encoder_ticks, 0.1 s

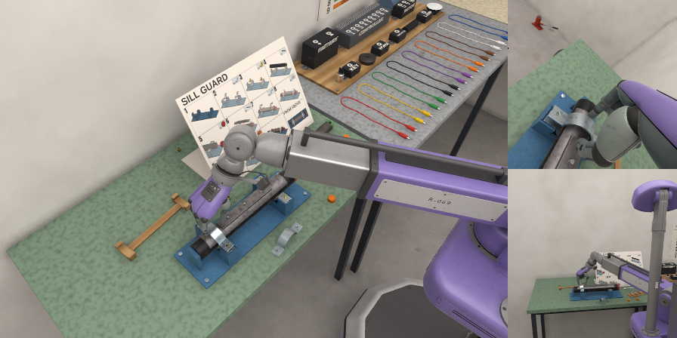R joints -31 98 147 27 -75 -57, 587 427 112, 5 -4 -100, 8 100 -3, 17, tips 15 22 122, 15 73 123, 7 34 75, -8 29 69, -17 30 61. Torso joints 585. Base. Camera 148 755 929, 45 -48 -75, -75 -66 -2
1694,3158,147,2357,1196,1395,17,15,22,122,15,73,123,7,34,75,-8,29,69,-17,30,61,585,0,0,2048

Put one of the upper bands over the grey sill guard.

1694,3177,150,2355,1179,1403,19,15,21,122,15,75,123,6,35,84,-9,31,76,-17,30,67,585,0,0,2048
